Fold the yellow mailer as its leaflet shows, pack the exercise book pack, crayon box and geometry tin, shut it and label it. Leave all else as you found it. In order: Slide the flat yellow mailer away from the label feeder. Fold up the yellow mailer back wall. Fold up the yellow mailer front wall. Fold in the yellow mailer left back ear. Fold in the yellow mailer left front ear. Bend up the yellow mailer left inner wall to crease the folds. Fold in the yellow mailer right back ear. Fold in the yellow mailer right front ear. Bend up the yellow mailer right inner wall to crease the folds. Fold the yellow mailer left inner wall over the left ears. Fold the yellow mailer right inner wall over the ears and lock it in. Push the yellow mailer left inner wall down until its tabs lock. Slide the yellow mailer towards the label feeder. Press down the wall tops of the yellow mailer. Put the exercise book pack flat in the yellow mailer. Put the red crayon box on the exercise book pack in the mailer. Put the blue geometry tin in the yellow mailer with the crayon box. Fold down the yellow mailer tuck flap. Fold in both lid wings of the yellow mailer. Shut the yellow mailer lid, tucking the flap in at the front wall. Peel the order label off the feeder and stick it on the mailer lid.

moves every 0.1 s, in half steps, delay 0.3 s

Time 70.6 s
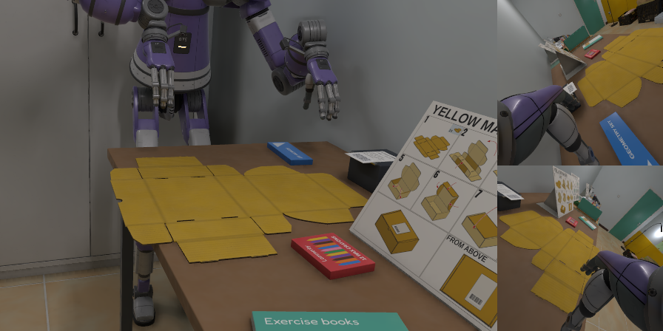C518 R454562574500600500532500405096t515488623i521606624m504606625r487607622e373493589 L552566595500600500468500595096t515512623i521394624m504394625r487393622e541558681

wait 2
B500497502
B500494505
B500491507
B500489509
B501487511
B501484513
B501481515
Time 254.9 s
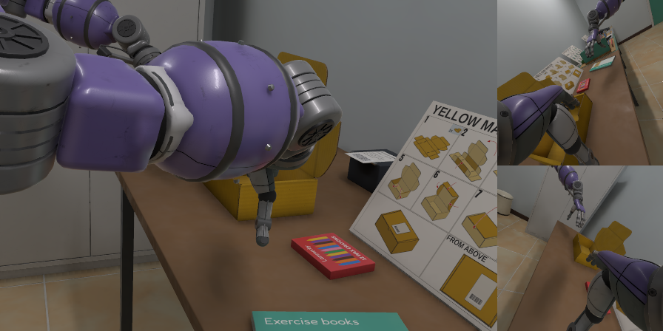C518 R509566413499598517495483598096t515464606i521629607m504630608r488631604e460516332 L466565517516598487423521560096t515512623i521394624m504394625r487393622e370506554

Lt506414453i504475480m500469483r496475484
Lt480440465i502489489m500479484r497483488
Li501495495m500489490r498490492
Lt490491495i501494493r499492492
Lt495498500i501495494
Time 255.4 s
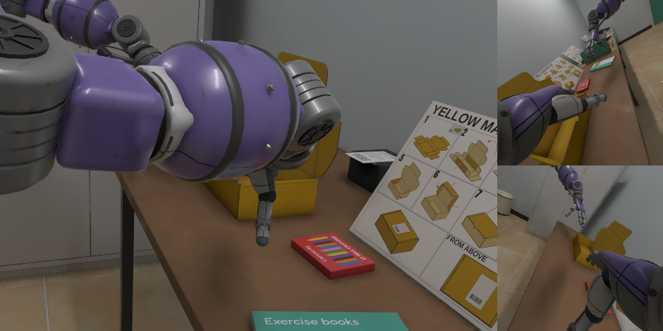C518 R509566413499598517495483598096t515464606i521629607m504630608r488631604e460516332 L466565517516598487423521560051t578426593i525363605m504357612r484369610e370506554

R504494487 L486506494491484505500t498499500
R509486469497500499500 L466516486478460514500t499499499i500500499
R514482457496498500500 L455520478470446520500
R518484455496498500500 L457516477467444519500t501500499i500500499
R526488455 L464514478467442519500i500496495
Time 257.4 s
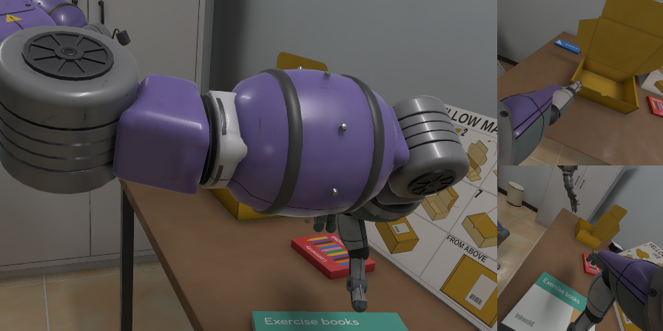C518 R533572388499600507491493599096t515464606i521629607m504630608r488631604e469520343 L456569510532572438445461426028t555396574i526360601m504346602r482355598e361507552

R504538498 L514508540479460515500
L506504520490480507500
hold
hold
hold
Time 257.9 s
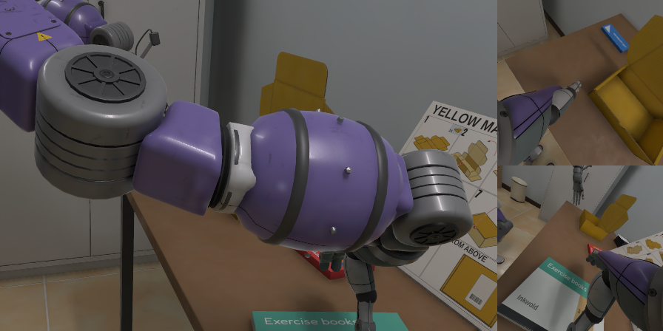C518 R536586387499600504489496599096t515464606i521629607m504630608r488631604e473524351 L463571522553561441496433426028t555396574i526360601m504346602r482355598e365509552

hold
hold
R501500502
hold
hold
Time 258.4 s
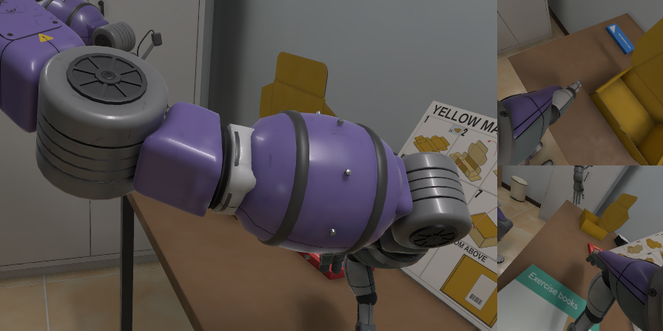C518 R537586387500600503490497599096t515464606i521629607m504630608r488631604e473524351 L463571523554561442498432427028t555396574i526360601m504346602r482355598e366509552

hold
R498516474
R494532449500502500500
R491540435
R493540443500502500500
R495546464500502500500
R498548487t500502503i500498503m500497503r500497503
R500532500t500504505i500495504m500495504r500495505
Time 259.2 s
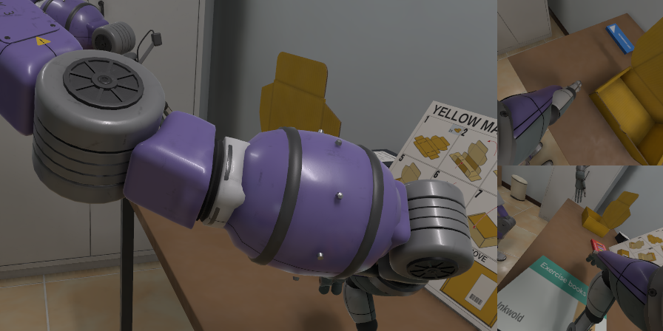C518 R536591378500600504491496599096t515464606i521629607m504630608r488631604e472525351 L463571523554561442498432427028t555396574i526359601m504346602r482355598e366509552

Ri500494504m500494504r500495505
Rt500500499i500494505m500494504r500494505
Rt500503501i500499500m500499500r500494504
Rt500505503i500499500
R497502504t500507505i500499500m500500499r500497502
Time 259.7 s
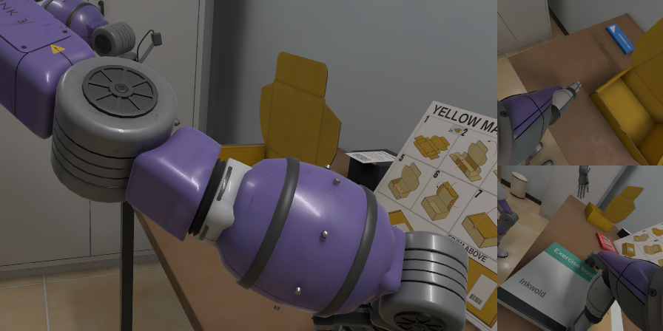C518 R535599374500600504492496600096t515465608i521626610m504627612r488628608e474526356 L463571523554561442498432427028t555396574i526359601m504346602r482355598e366509552

R489502517r500499501
R479502538r500498501e474510462
R464502561
R452504578503504501500i500498501r500497501
R446504584503518501500
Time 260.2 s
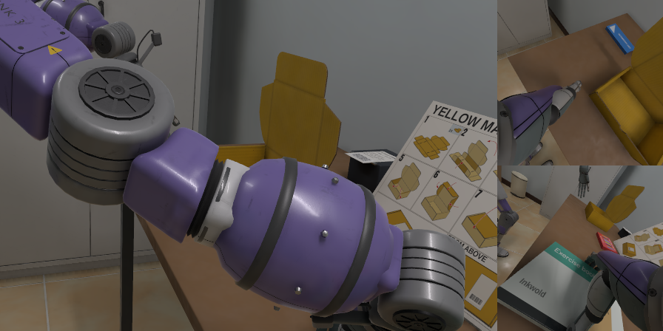C518 R534599375500600503491497600096t515465608i521623612m504624613r488622612e473527354 L463571523554561442498432427028t555396574i526359601m504346602r482355598e366509552

R443502587503532501500r500498501
R443502587503544501500
R442504588503550501500t501504503
R442504588503552501500
R440504589503552501500t502504503
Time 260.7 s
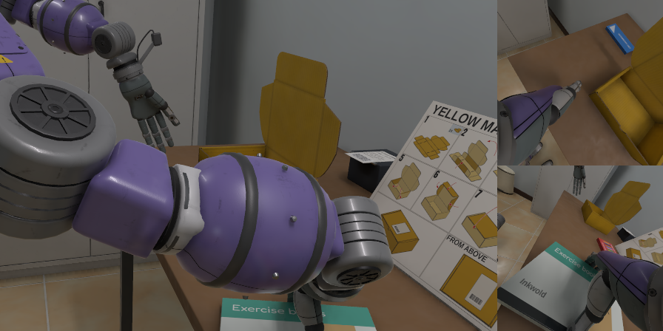C518 R524599393501600502503498600096t515466608i521623612m504624613r487622612e462529342 L463571523554561442498432427029t555396574i526359601m504346602r482355598e366509552

R439502592504550500500
R439502592504550500500t503504503
R442502593504550500500
R445502591504550500500i499498501
R447502590504550498500
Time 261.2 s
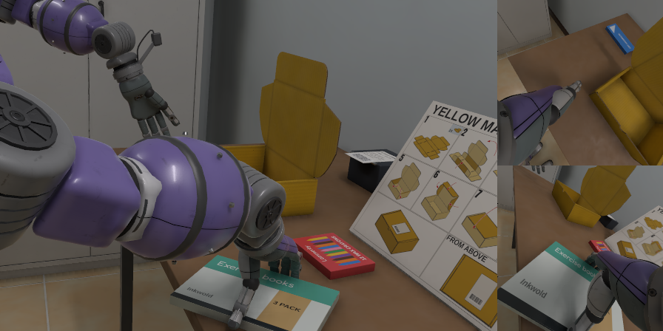C518 R511600415502600501546498589096t514466608i521623612m504624613r487622612e456530337 L463571523554561442498432427029t555396574i526359600m504346602r482355598e366509552

R446502588501550497500
R448502587501548497500i500499501
R447502590504546498500
R448500592504536498500t503504503
R449502589501522497500i500498501r500497501
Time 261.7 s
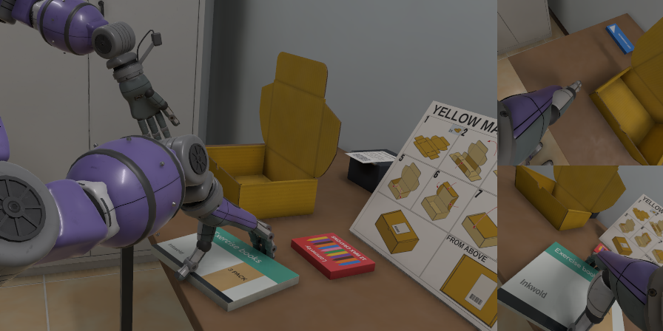C518 R498600437502600501579498561096t514465608i520623612m504624613r487622612e448551352 L463571523554561442498432427029t555396574i526359600m504346602r482355598e366509552

R452502590501512497500
R452500590
R452500592r500498501
R454502591e484504578
R453502593e486500579
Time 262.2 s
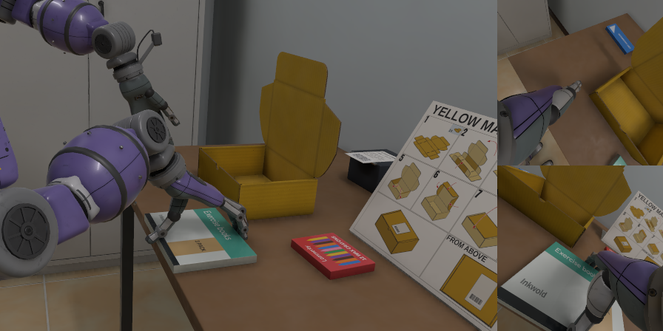C518 R487599458502600501592498539096t515465608i520623612m504624613r487622612e438564379 L463571523554561442498432427029t555396574i526359600m504346602r482355598e366509552

R456500590r501498501
R455500592t502504502e495488579
R459500591e518478571
R467502575e528474560
R478502554t501503502e522478543
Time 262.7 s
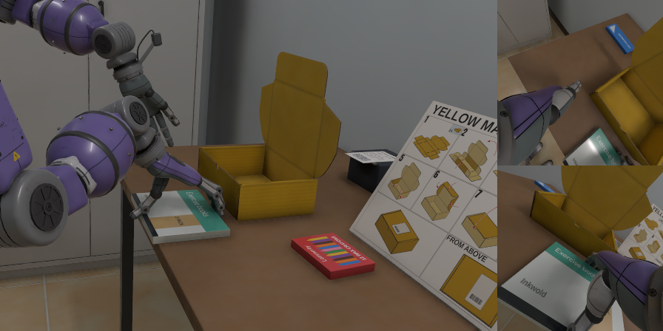C518 R476599481502600501592498538096t515465608i520623612m504623613r487622612e434565400 L463571523554561442498432427029t555396574i526359600m504346602r482355598e366509552

R488500529t500501501i500499500r500499500e511488521
Rt500499500i500501500m500501500r500501500
Rt500499499i500502499m500502499r500502499
Rt501499499i500502498m500503498r500502498 Li500500499
Ri500502498m500503498r500502498
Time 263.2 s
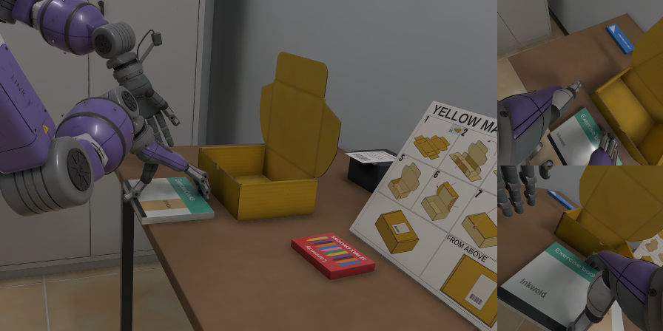C518 R467599500502600501592497538096t515465607i520623612m504623613r487622612e439559414 L463571523554561442498432427029t555396574i526359600m504346602r482355598e366509552

Ri500502498m500502498 Li500500499
Li501496495
R500496500m500500499
R500472500e523488502
R502442499e547476505
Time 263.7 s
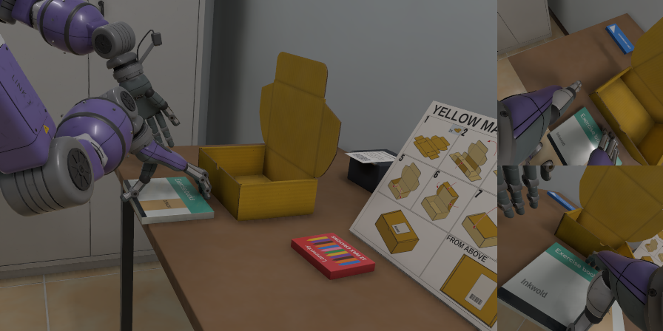C518 R467599500503600501592497538096t515463606i521626610m504627610r487625610e439559414 L463571523554561442498432427027t555396574i526362603m504346602r482355598e366509552

R510416488501512497500i500502498m500502499r500506495e564464510
R517410476501524497500i500503498m500503499e568460510 Li500497496
R529418456500528496500e563464497
R539436440503530501500e543482478
R526460453524544517500e502510472
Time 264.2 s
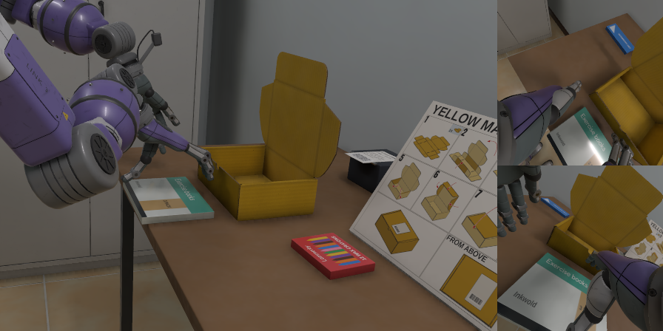C518 R468586498505600502594495533096t516463606i521628608m504628609r487628607e447555414 L463571523554561442498432427028t555396574i527360601m504346602r482355598e366509552

R503484479547558535500e462534474
R496492488557568545500e443542477
R503488485557570545500
R517488476555574546500
R526490467552574545500e463524467
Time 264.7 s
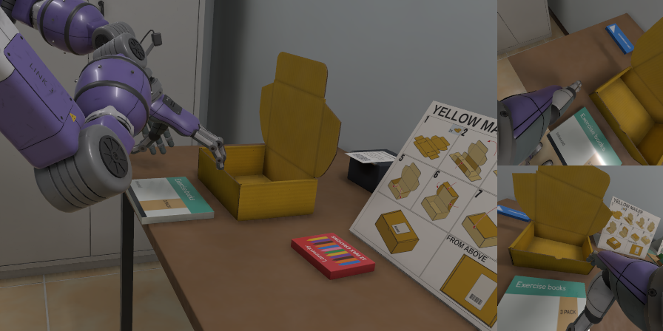C518 R473575490494597524600508494096t516463606i521630607m504630609r487631605e452554410 L463571523554561442498432427028t555396574i526360601m504346602r482355598e366509552

R535494453550574546500e502512443
R539496449545568544500e524502429
R528498463527546531500e517500451
Re507498483
R500500500
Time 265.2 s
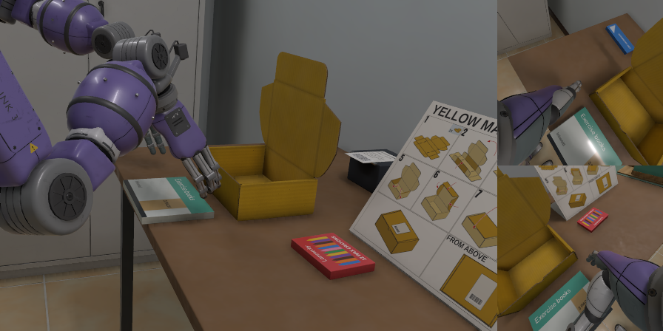C518 R477571484491571569571553455096t516463606i521630607m504630609r487631605e442562401 L463571523554561442498432427028t555396574i526360601m504346602r482355598e366509552

hold
hold
Rt517512507i501502498m500502500
Rt547538510i503507496m500507500r500503499
Rt563571498i505510493m500516498r498505499
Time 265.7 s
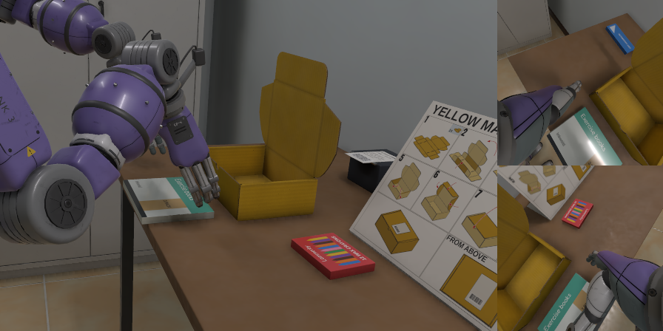C518 R481571480497561579553568449096t516463606i521630607m504630609r487631605e444562395 L463571523554561442498432427028t555396574i526360601m504346602r482355598e366509552

Rt547595475i505511492m500520494r496510495
Rt503598460m501511496r496508496
Rt477569468
Ri500501498m500502498r499502499
Rt488512494m500502498r500503498
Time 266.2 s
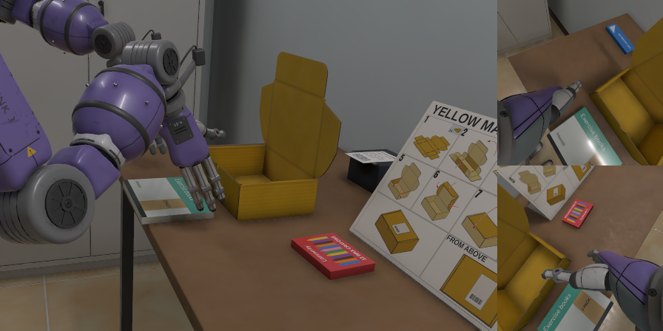C518 R481571480497562579553568449082t587550599i526643598m504651604r484640601e444561395 L463571523554561442498432427028t555396574i526360601m504346602r482355598e366509552

R497502504t492506498i500502498m500502498r500502498 L500502496
R479508520t494503500i500501498e507498501 L499508471
R458514537i500502498e505498511 L499514445500502500500
R450518543500502500500t500500501i500499500e489502523 L499518433
R450520543t500500501e476506528 L500522435
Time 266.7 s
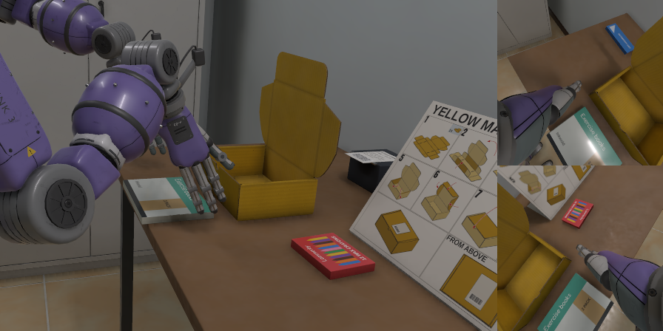C518 R480571481497561579553568449030t559603573i526644597m504653602r483645598e444562395 L463571522554561442498432426028t555396574i526360601m504346602r482355598e366509552

R467536532e476508515 L501538454
R484550522t501500500e481508498 L503550471
R492540515t499500500i500501500 L507540483
R493516517 L509518482
R493504517 L508504485
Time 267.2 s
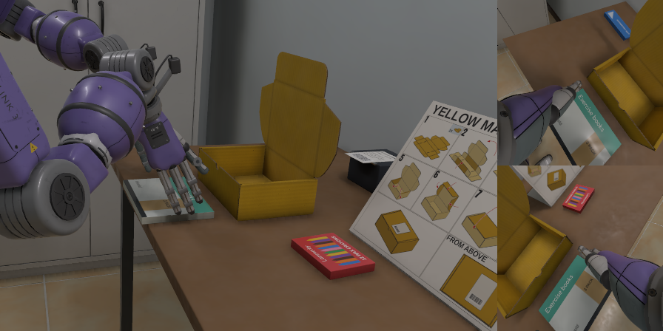C518 R470578491497562579553568449030t556604575i526643597m504653602r483645597e441562400 L463578508553561441497432426028t555396574i526359601m504346602r482355598e370517550

R494502514t500501500 L506500486
R495500512t499501500 L504498487
R495500512i500500499m500499502 L504498487
R496498509503500501500t501500500m500499502 Lr500503504
Rt499500500i501500500m500497504r499497504 Lm501503503r500504505
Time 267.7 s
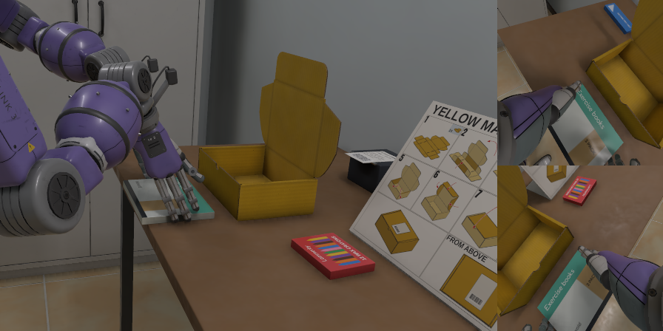C518 R468582494498562579553567449030t556604574i526644597m505654600r483647595e439562402 L464582504553562442498433426029t555396574i526359601m504345601r483353595e373522548

R497488504m500497503 L504488494r500505506
R497476504t497501500i500500501m500497504r499495506 L504476494m501504504r500506507
R498456505t501500500m500496505r500494507 L503456496m501504504
R496448506t500501500m500495506e514490520 L502448495r500507508e504474512
R496460506t502499500i500501498m501494507r500494508 L501460493r501507508e505480509
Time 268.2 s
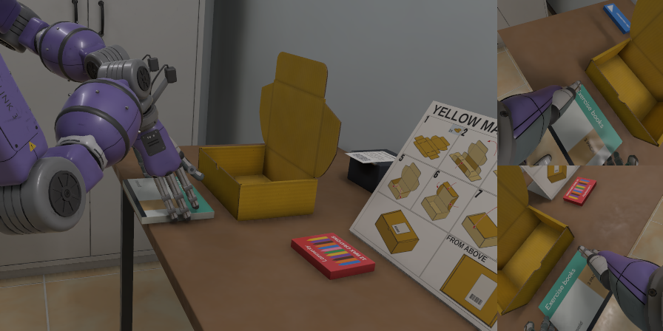C518 R468581495498562578553567448032t556603574i527644596m504656599r482649592e439562403 L464581503553562442498433426029t555396574i526359601m504345599r482352593e374523548

Rr500494508 Lr501508509
Rt499500500r501492509 Lm501502503
Rt499500500i500501498r501491510 Lr501509510
Ri500501498 Lm501504505
Ri500502497m501495505 L504498491m501505506r501510511
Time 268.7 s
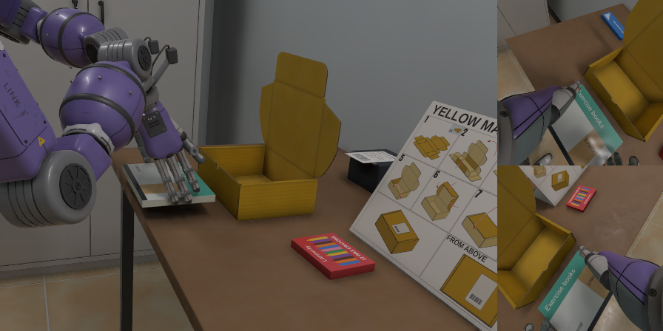C518 R468573495498562578553567448030t556604574i527643598m504655600r482648594e441561406 L464573504553563443498433425029t555396574i526359601m504345600r482353594e374519550

R497494508i500502497r500492509 L507494492r501511511
R505472511m501494506r500491509 L515474495m501505506r501511511
R520448517r500491510e524480526 L527450500r501511511
R538428526r501490510e555460533 L544436507
R553422534505496502500r501490510e580444533 L561434514m500505505r500511511
R574426539r501490511e591430530 L583446518495500498500r500511512
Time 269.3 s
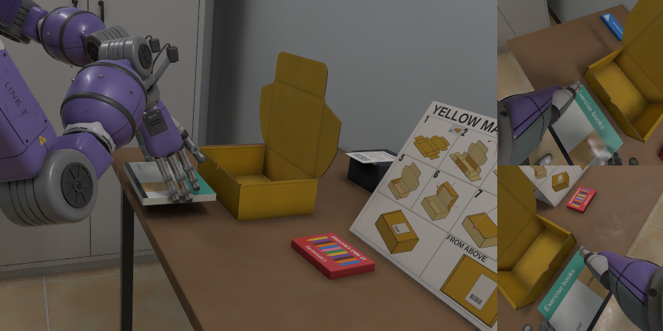C518 R469571495498563578553567448029t555604574i526641600m504654601r482647595e442560407 L465571504553563443498434425029t555396574i526359600m505346602r482354596e375519550

R588434540r500490511e597416518 L599458522
R592442543505498502500m500494506r500489511e582416516 L600472521
R583454543r500489511e553432525 L593486520
R575466545m500494507r500489511e529448530 L587498521r501510511
R570474545m500494507r500488512e519452533 L584506520
